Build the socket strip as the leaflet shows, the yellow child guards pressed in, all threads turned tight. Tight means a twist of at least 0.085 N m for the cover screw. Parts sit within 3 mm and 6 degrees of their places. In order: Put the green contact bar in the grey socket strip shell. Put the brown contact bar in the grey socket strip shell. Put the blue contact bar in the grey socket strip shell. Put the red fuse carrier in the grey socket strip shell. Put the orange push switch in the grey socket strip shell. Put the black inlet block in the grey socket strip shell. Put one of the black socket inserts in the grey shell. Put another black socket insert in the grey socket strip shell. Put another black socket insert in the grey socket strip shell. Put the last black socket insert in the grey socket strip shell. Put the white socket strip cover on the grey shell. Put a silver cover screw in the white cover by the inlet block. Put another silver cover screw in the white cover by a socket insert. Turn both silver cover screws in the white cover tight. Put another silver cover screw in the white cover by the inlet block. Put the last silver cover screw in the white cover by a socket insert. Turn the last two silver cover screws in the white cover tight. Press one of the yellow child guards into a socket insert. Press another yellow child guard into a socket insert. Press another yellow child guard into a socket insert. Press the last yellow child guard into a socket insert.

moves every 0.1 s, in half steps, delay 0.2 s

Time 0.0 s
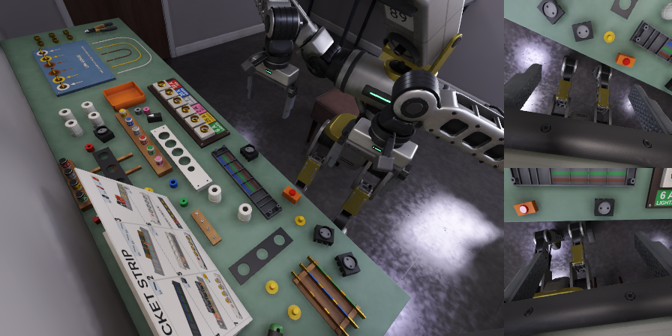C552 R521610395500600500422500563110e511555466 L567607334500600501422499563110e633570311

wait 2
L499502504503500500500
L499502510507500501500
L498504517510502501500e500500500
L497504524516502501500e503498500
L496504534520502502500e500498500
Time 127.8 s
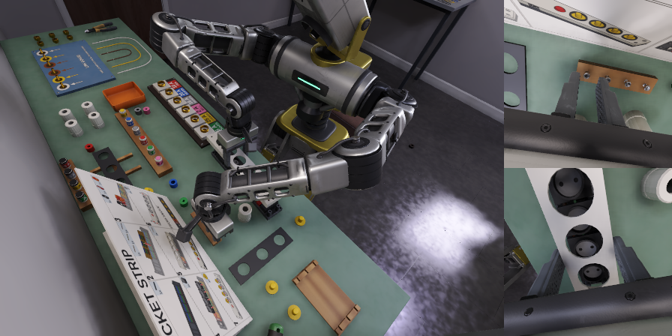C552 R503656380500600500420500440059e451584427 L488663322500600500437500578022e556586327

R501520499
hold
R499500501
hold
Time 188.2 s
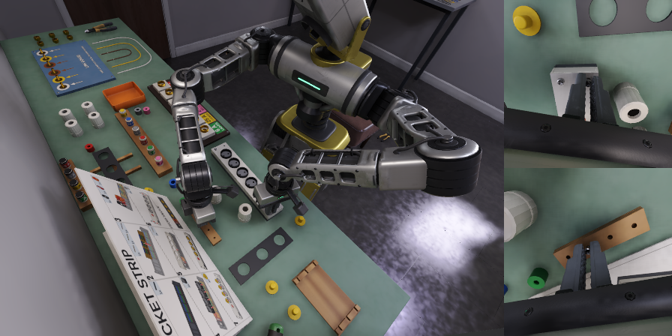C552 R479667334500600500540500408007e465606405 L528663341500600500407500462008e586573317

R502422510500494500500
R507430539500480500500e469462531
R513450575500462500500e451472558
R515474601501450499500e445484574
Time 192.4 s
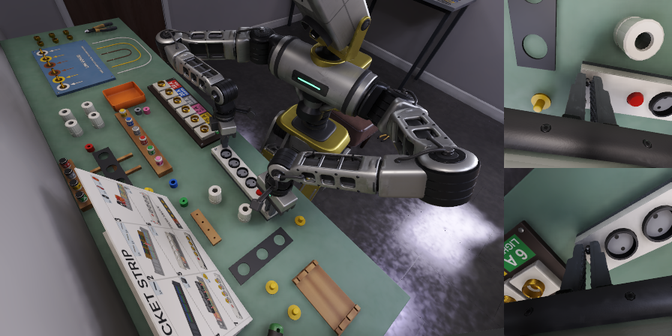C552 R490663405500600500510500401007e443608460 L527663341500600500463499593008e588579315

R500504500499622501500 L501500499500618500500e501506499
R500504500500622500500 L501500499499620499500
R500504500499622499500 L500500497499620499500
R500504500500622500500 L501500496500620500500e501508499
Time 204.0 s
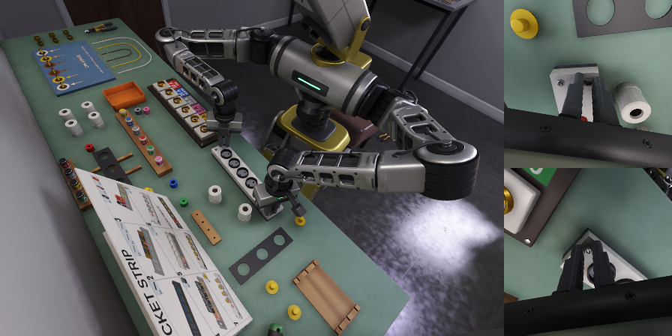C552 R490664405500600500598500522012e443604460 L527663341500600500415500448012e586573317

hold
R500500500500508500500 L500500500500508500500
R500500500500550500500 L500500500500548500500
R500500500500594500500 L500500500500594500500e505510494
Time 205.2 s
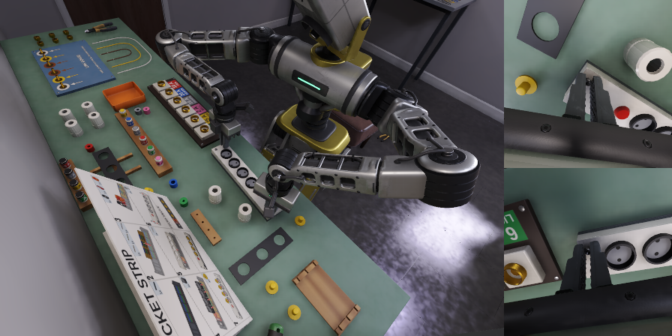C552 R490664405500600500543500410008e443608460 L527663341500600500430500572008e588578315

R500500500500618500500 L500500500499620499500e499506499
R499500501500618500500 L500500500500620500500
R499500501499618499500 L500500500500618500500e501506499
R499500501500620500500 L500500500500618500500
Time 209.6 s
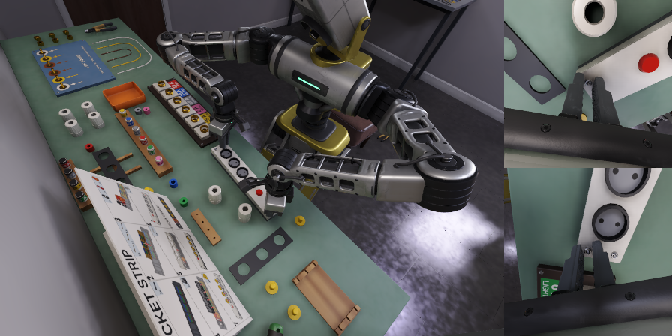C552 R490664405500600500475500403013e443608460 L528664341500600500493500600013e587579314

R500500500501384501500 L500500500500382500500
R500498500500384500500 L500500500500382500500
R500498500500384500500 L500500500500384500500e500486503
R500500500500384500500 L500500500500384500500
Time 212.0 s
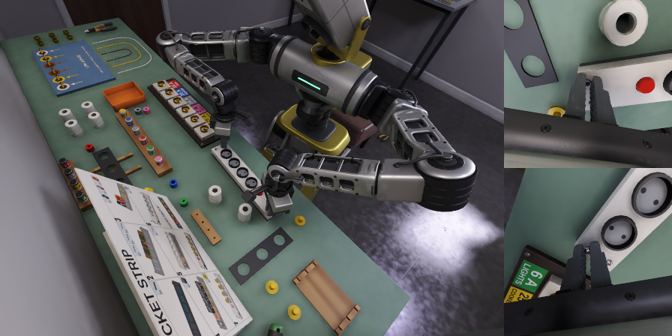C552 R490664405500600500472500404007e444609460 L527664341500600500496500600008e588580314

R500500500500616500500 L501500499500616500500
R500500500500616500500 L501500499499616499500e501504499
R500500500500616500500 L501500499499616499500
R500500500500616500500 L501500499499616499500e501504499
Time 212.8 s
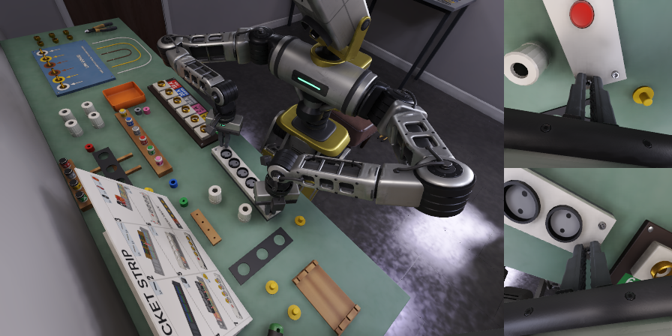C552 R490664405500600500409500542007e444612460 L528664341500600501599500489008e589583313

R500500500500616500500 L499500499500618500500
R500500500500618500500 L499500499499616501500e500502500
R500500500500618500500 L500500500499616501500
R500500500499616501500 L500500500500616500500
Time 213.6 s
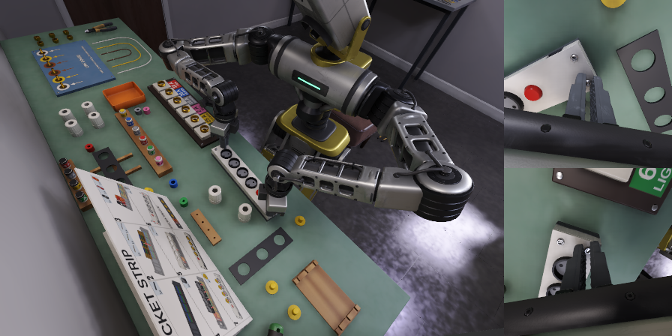C552 R490664405500600500550500586007e445615460 L528664341500600500480500402008e589585313

hold
hold
R500500500500500500510 L500500500500500500510
R500500500500500500505 L500500500500500500505
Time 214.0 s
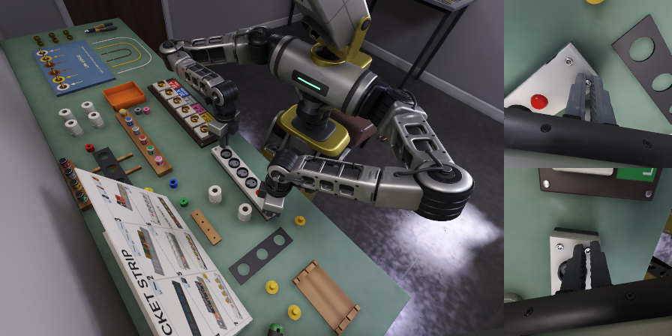C552 R490664405500600500554500584007e445615460 L528664341500600500475500403008e589585313

hold
hold
R500500500500492500500 L500500500500492500500
R500500500500450500500 L500500500500450500500
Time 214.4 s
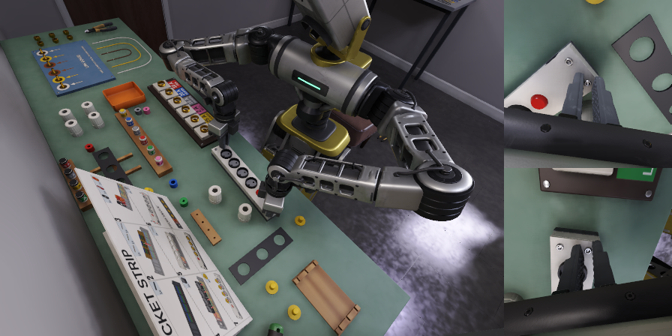C552 R490664405500600500554500584012e445615460 L528664341500600500475500403013e589585313

R500500500500406500500e497488500 L500500500500406500500e499496501
R500500500500384500500 L500500500500384500500
R500498500500380500500 L499500501500380500500e499490501
R500498500500380500500 L500500500500380500500
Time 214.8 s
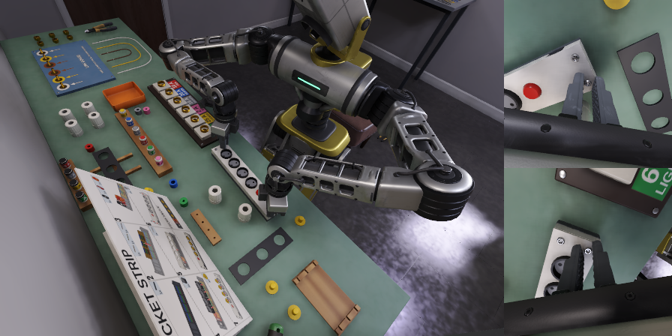C552 R490664405500600500511500599012e444613460 L528664341500600500521500402013e589585313

R500500500500380500500 L500500500500380500500
R500500500500380500500 L500500500500378500500e499494501
R500500500501380501500 L500500500500378500500
R499500501501380501500e497486497 L500498500500380500500e499490501
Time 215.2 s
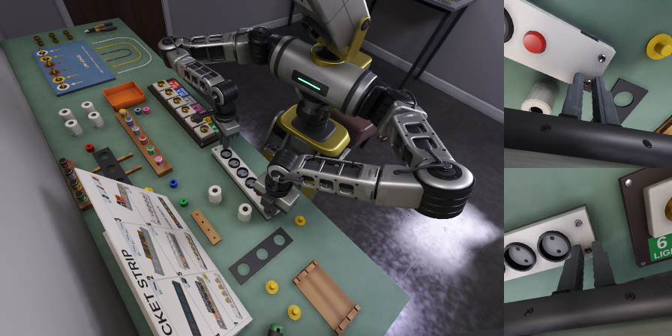C552 R490664405500600500430500571012e444612461 L527664341500600500589500455013e589584313

R500500500500378500500 L500498500500380500500
R500500500500380500500 L500500500500380500500e499492501
R500500500501380501500 L501502501500380500500
R500500500501380501500 L500500500500380500500e497490503
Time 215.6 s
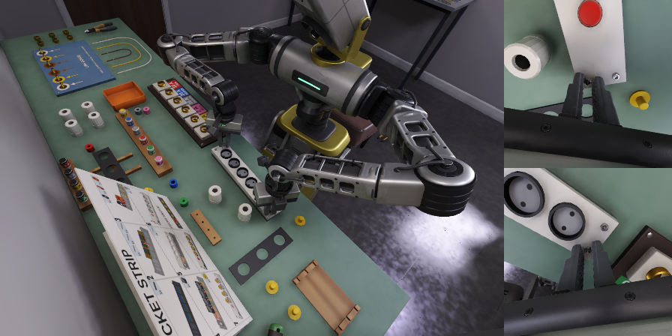C552 R490664405500600500401500489012e444610460 L527664341500600500591500541013e588582314

R500500500501380499500 L500500500500378500500
R500500500501380499500 L500498500500378500500e497490503
R500500500500380500500 L500500500500380500500
R500500500500378500500 L500500500501380501500e497490503
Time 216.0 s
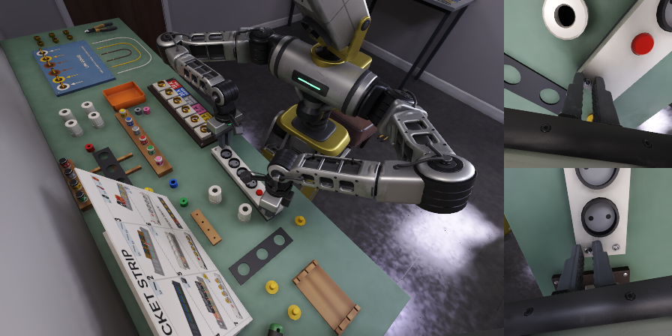C552 R490664405500600500445500416012e444609460 L528664341500600500524500597013e588580314

R500498500500378500500 L500500500501380501500
R500498500500380500500 L500498500500380500500
R500500500500380500500e499488499 L500500500500380500500e495488506
R500500500500380500500 L500500500500378500500
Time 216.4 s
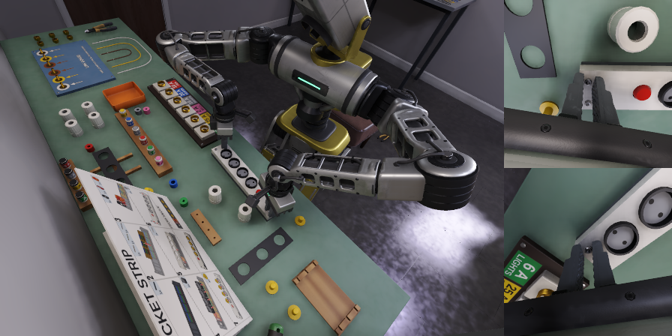C552 R490664405500600500531500405012e443607460 L528664341500600500440500580013e587579314

R500500500500380500500 L500500500500378500500
R500500500500380500500 L500500500500380500500e496486504
R500500500500388500487 L500500500500388500487
R500500500500428500500 L500500500500428500500
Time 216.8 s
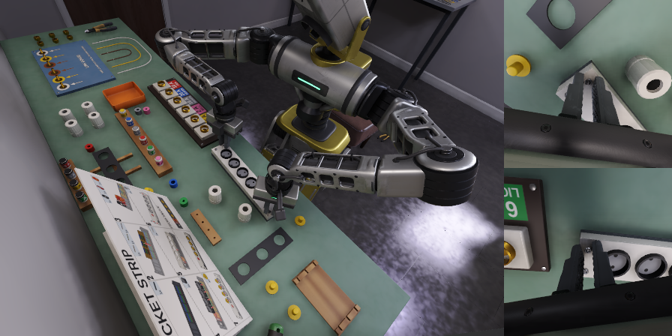C552 R490664405500600500593500464012e443605460 L528664341500600500400500503013e586576316

hold
hold
R500500500500508500500 L501500499500508500500
R500500500500548500500 L501500499500548500500
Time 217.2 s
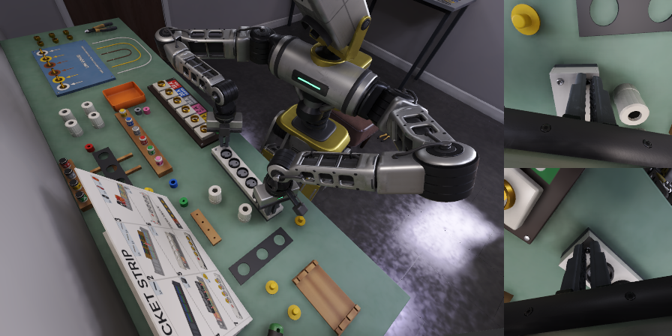C552 R490664405500600500600500507007e443605459 L527664341500600500408500461007e586575316

R500500500500590500500 L501500499500590500500e501506499
R500500500500610500500e500500500 L500500500500610500500
R500500500500614500500 L500500500500616500500
R500500500500614500500 L500500500500616500500
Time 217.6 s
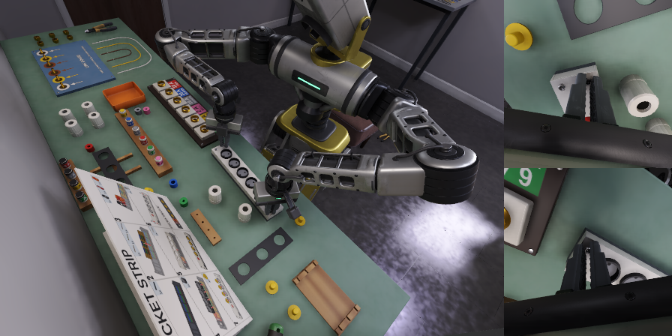C552 R490664405500600500593500463007e443606460 L527664341500600500400500505007e587576315

R500500500500616500500 L500500500500614500500e503510497
R500500500499616501500 L500500500500614500500
R500500500499614501500 L500500500500616500500e501506499
R500500500500614500500 L500500500500616500500
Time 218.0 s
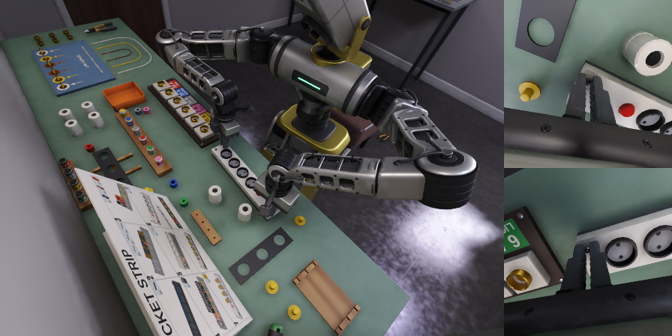C552 R490664405500600500533500406007e443607460 L528664341500600500438500578007e588579314

R500500500499614499500e501502501 L500500500500616500500
R500500500500616500500 L500500500500614500500
R500500500500616500500 L500500500500614500500e501506499
R500500500500614500500 L500500500500616500500
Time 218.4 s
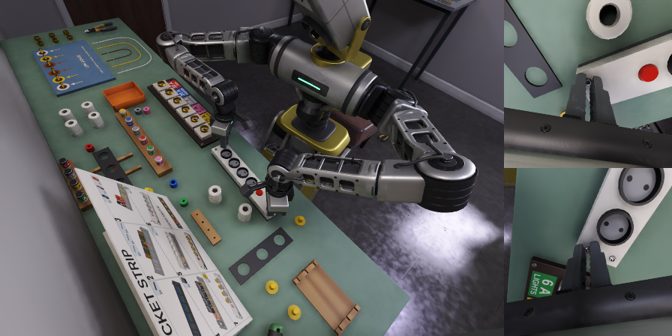C552 R490664405500600500452500412007e443608460 L528664341500600500518500598007e588581314

R499500501500614500500 L500500500500616500500e501504499
R499500501500614500500 L500500500500614500500
R499500501500616500500 L500500500500614500500
R500500500500616500500e501502501 L500500500500616500500e503504500
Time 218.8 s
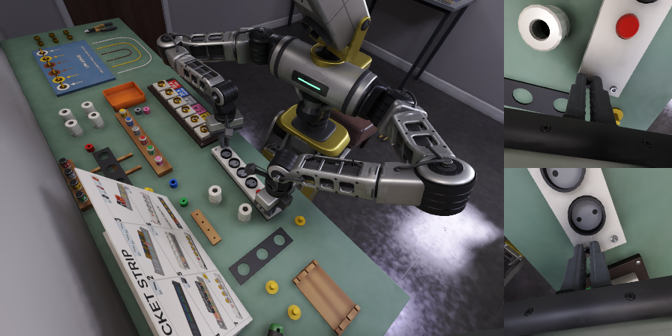C552 R490664405500600500402500479007e444610460 L528664341500600500586500551007e589582313

R500500500500616500500 L500500500500616500500
R500500500500616500500 L500500500500616500500
R500500500500616500500 L500502500500616500500e501504499
R500500500499614501500 L500502500500616500500
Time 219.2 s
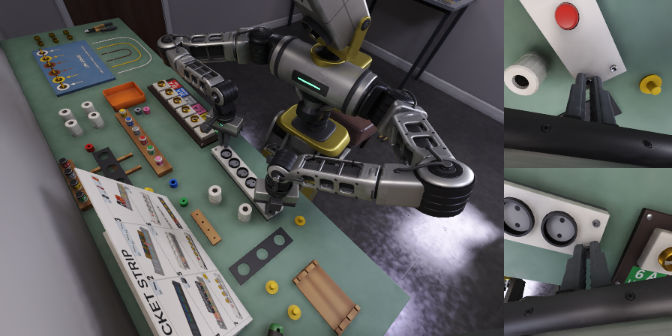C552 R490664405500600500420500559007e444612460 L527664341500600500595500469008e589584313

R500500500499614501500 L501502501500616500500
R500502500500616500500 L500502500500616500500e501506499
R500502500500608500500 L500502500500608500500
R500502500500568500500 L500502500500568500500
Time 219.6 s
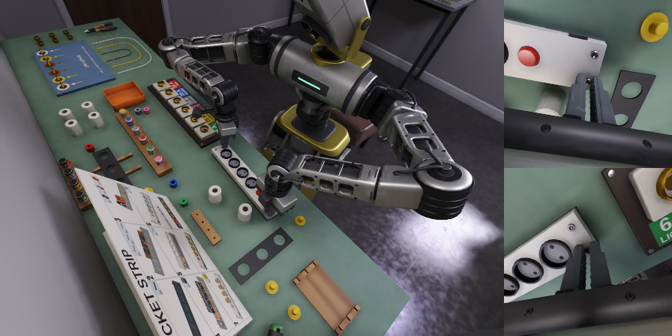C552 R490664405500600500491500600007e444614460 L527664341500600500539500408008e589585313

R500502500500526500500 L500502500500526500500
hold
hold
R500502500500528500500e499494501 L500502500500526500500e501496501
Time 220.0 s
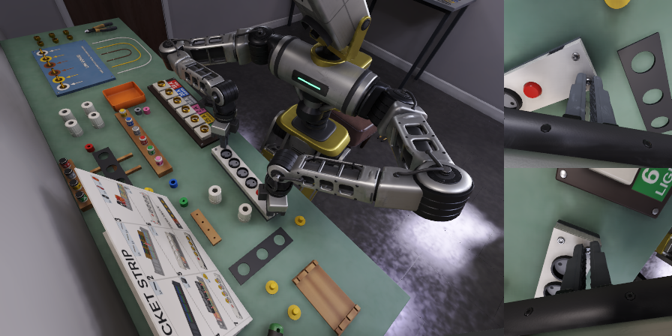C552 R490664405500600500532500595007e445615460 L527664341500600500499500400007e589585313

R500502500500550500500 L500502500500550500500
R500502500500538500500 L501502501500538500500
hold
hold
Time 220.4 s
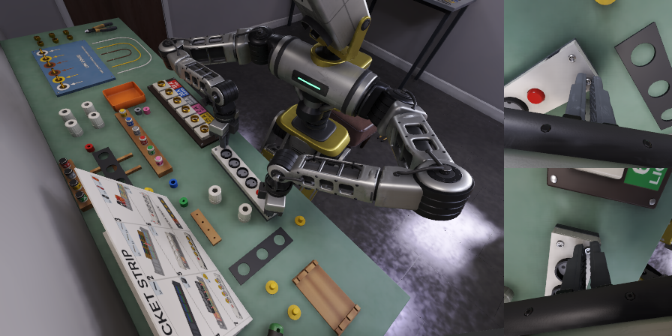C552 R490664405500600500552500586007e444614460 L527664341500600500477500403007e589585313

R500500500500500500510 L501502499501502499510
R500500500500500500507 L501502499501502499507
hold
hold
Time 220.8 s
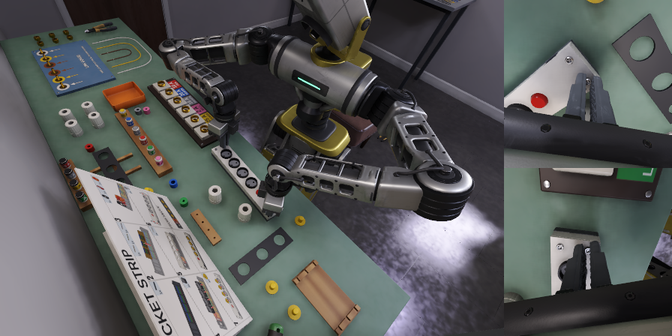C552 R490664405500600500554500584017e445614460 L528664341500600500474500403016e589586313

R500498500 L500496500
R500480500 L500480500
R496460496500494500500 L501462501500494500500
R480450484502470504500 L508452500500472500500
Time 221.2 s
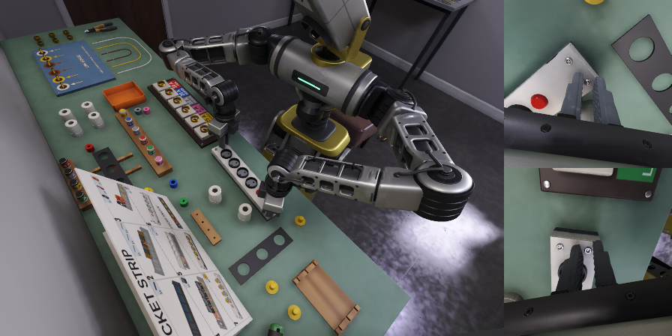C552 R490662405500600500554500584014e444613460 L528662341500600500475501403014e590585313

R459452470504446507516 L514452499500450500516e521472503
R448466459503430508500 L518464498500434500500e523472505
R442482457502424510500 L518480498500428500500e521480503
R440492455500422511500 L521492498500426500500e521490501
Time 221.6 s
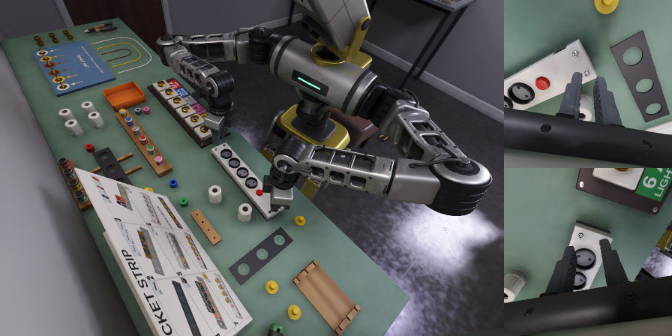C552 R483653399495600501522500597030e443608457 L530653341500600500507500400030e594579313

R442496454500422511500 L520498496500426500500e518492501
R442498451498422511500 L521500498500426500500
R442500451495420512500 L521500498500424500500
R443500453493420510500 L521500498500424500500
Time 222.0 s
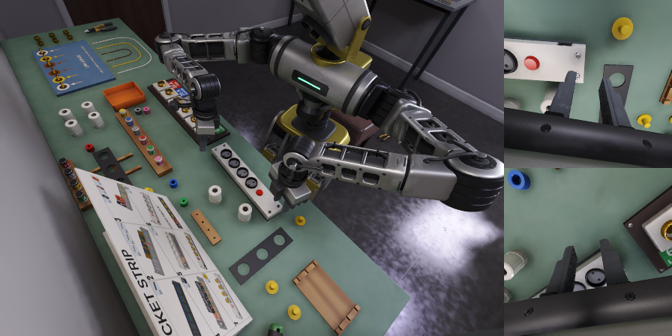C552 R470652389488599496466500594030e443607455 L535652340500600500558500419030e599577314

R445498454495422509500 L521500498500426500500e516492504
R446498452493422507500 L521500498500426500500e519488504
R446498452490420507500 L521500498500426500500e519492504
R446500452489420506500 L520500496500426500500e520496502
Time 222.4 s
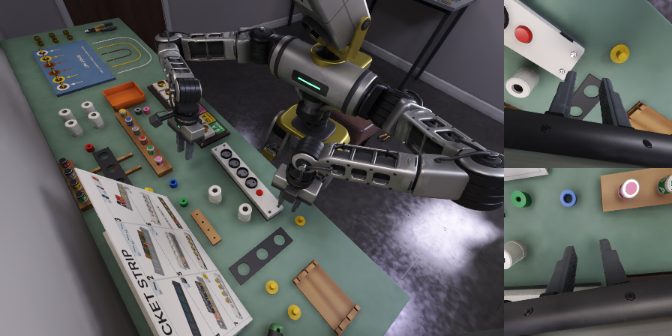C552 R458651379488598484420500560030e443606456 L539652340500600500592500462030e603576314

R449500452489422503500 L520500499501424499500e517498502
R449500452489422503500 L520500499501424499500e520496502
R450500454489420500500 L521500498500426500500e521496503
R452504455489420500500 L521500498500426500500e521498503
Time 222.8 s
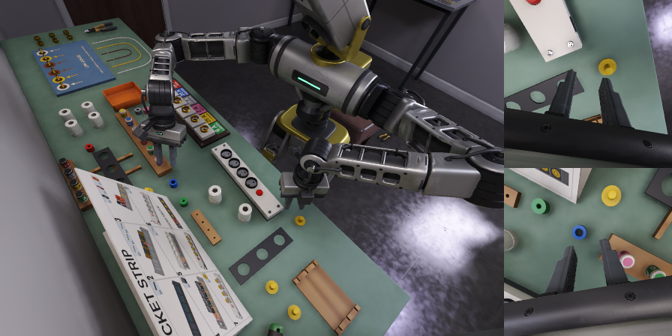C552 R446651369499596472400500506030e443607456 L544652340500600500599500517030e608575314

R453512456490424499500 L520502496500424500500e521498503
R459528462491434497500 L521506498500424500500e519500504
R469540471491448497500 L521512498500426500500e517504502
R481544485494470500500 L520526499501432499500e513510498
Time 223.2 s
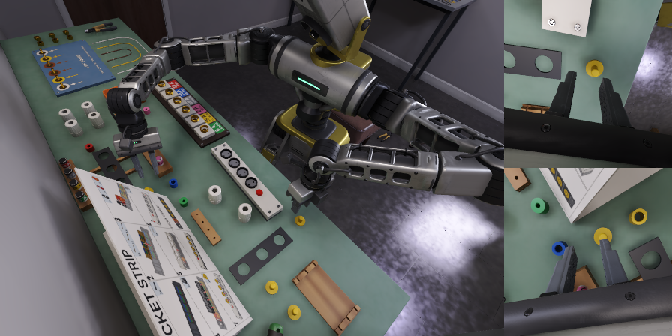C552 R437654359518594469412501453030e444609446 L548652339500600500574500567030e612575315

R493538496499488501500 L515538498500442500500e508526494
R497522500 L510542498500464500500e504536490
R500508500 L504536501500486500500e501530490
L500520500
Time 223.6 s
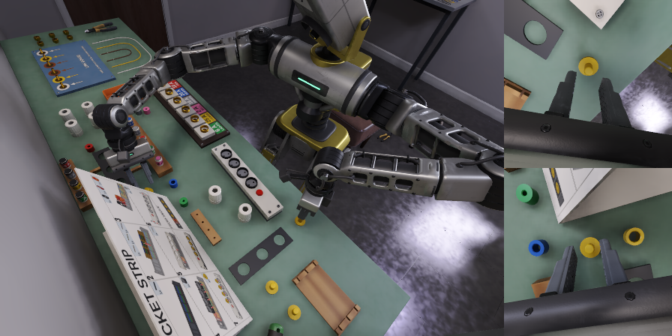C552 R434662358522593470420500441030e446612442 L551659339500600500542500591030e615580314

L500506500500500500500
hold
hold
R500500500 L500514500
L501530501
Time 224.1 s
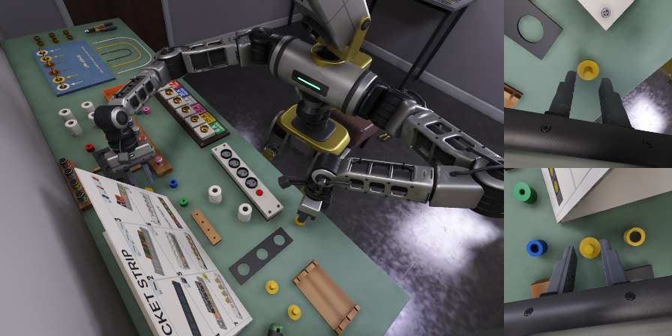C552 R434662358522593470419500441030e446612443 L552662339500600500540500592030e614582313

L501536501
L500530500
L500518500
hold
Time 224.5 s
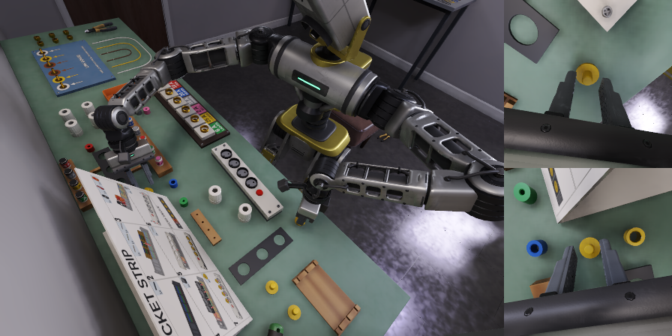C552 R434662357522593470419500441030e446612443 L552668339500600500540500592030e612585312

hold
L500498500500500500470
hold
hold
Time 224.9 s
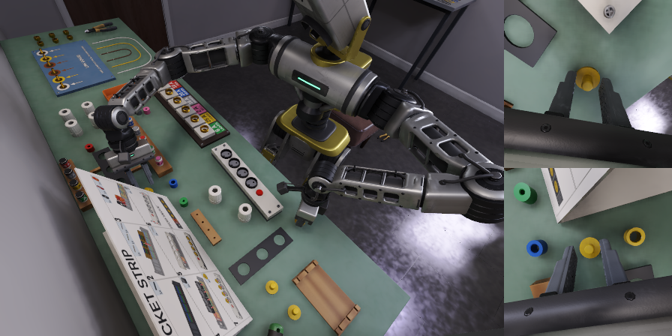C552 R434662358522593470419500441030e446612443 L552669339500600500540500592030e612585312

hold
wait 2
L500482500
L500462500
L500438500
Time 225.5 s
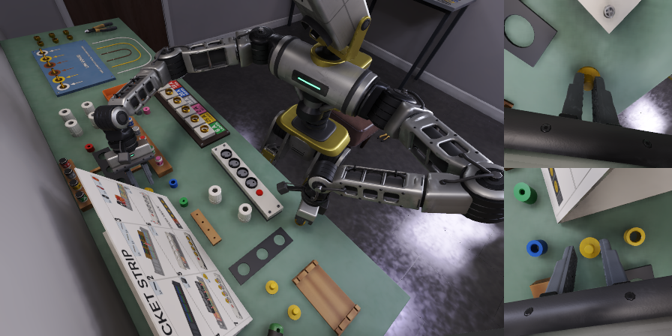C552 R434662358522593470419500441030e446612443 L552669339500600500540500592012e613585313

L494424503e512462511
L472428521e475452509
L446444540
L424468555
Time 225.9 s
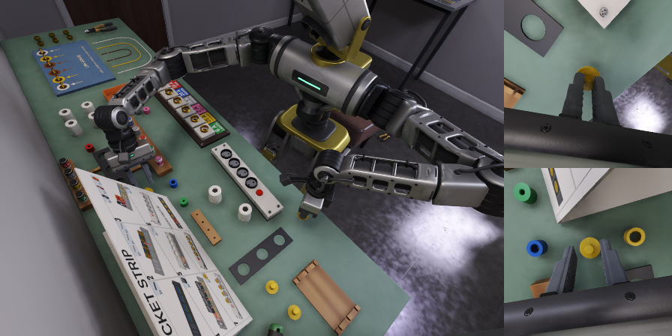C552 R434662357522593470419500441030e446612442 L551655339499600500540500592012e613577314

L412486563500498500500
L409496566
L410502567e385488527
L420508559e401494530
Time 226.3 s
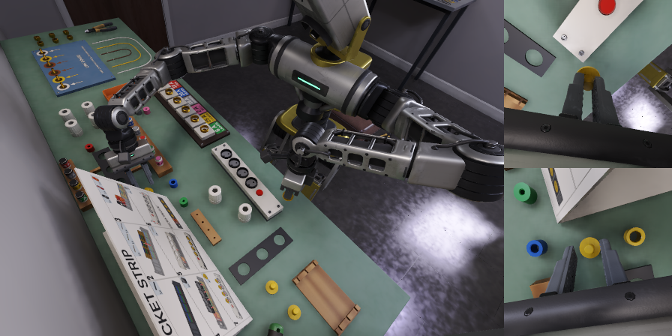C552 R434662357522593470419500441030e446612443 L534649352501600500540500592012e589572317

L432514549e419502528
L449524537
L464530527501498501500
L479532513
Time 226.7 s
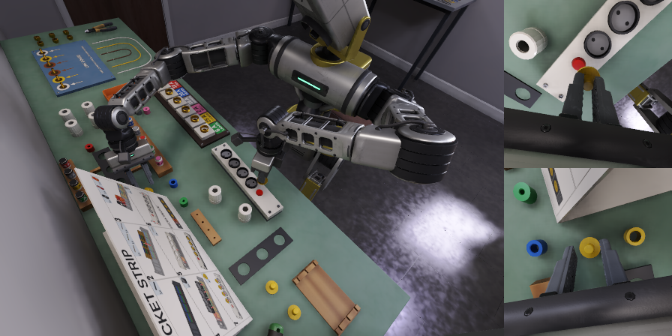C552 R434662358522593470419500441030e446612443 L518651364500600500540500592012e570572323

L492530506
L497518500
L500506500
hold
